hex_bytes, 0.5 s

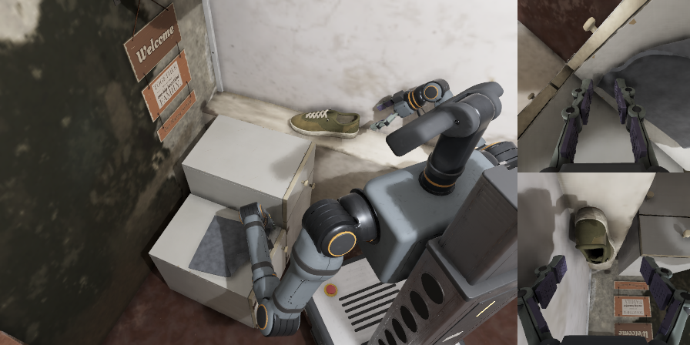R 373 961 1011, -63 73 28, -40 1 -92, 96. L -35 1191 695, 17 93 31, -90 28 -33, 30. Camera 1552, -4 78 63, 100 5 0

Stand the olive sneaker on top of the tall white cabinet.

8008008008008008001847C69D84BA68D9C7ABEAED
